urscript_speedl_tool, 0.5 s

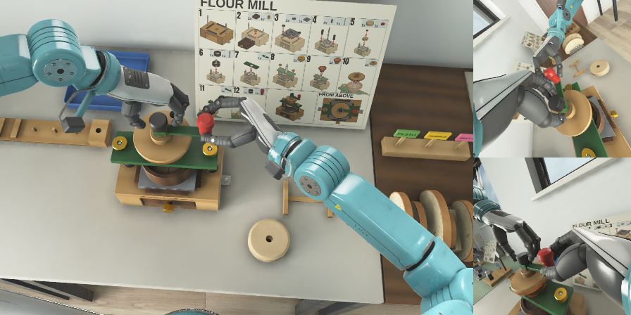R -42 664 366, -91 42 6, -5 -24 97, 23, tips 15 27 125, 23 65 126, 6 65 126. L -130 654 372, 0 100 0, -97 0 -23, 44, tips 15 -17 124, 24 -76 125, 6 -76 125. Base. Camera 918, 1 91 42, 100 -2 0

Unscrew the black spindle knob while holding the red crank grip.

speedl(in_tool([0.000, 0.000, 0.000, 0.00, 0.00, 0.00]), a=5) # right
rq_move(199) # right
set_thumb([0.000, 0.000, 0.000]) # right
set_index([-0.001, 0.002, 0.002]) # right
set_middle([0.000, 0.000, 0.000]) # right
speedl(in_tool([0.000, 0.001, 0.001, 0.00, 0.00, 1.72]), a=5) # left
rq_move(177) # left
set_thumb([0.000, -0.015, 0.000]) # left
set_index([0.000, 0.012, 0.000]) # left
set_middle([0.000, 0.011, 0.000]) # left
set_base([0.000, 0.000, 0.000])
